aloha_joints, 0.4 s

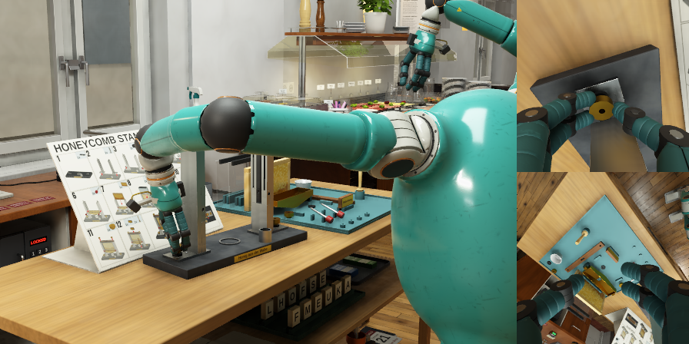R joints 129 94 -79 100 -63 98 62, 428 -320 366, 26 15 -95, -90 40 -18, 38, tips 0 -28 145, 12 27 147, -12 27 147. L joints 61 98 -60 94 -67 73 -5, 421 465 53, 3 -23 -97, 97 -22 8, 17, tips 0 18 145, 12 -15 145, -12 -16 145. Torso joints 469. Base. Camera -744 1210 480, 75 -63 -19, -64 -77 0
[1.073, 1.716, -1.054, 1.632, -1.161, 1.271, -0.091, 0.13, 0.000, 0.018, 0.145, 0.012, -0.015, 0.145, -0.012, -0.016, 0.145, 2.247, 1.633, -1.388, 1.741, -1.094, 1.703, 1.083, 0.30, 0.000, -0.028, 0.145, 0.012, 0.027, 0.147, -0.012, 0.027, 0.147, 0.469, 0.000, 0.000, 0.000]

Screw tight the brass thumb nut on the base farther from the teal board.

[1.101, 1.721, -1.095, 1.634, -1.152, 1.256, -0.505, 0.19, 0.000, 0.020, 0.144, 0.012, -0.020, 0.146, -0.012, -0.020, 0.146, 2.244, 1.632, -1.389, 1.741, -1.094, 1.701, 1.083, 0.30, 0.000, -0.028, 0.145, 0.012, 0.027, 0.147, -0.012, 0.028, 0.147, 0.469, 0.000, 0.000, 0.000]
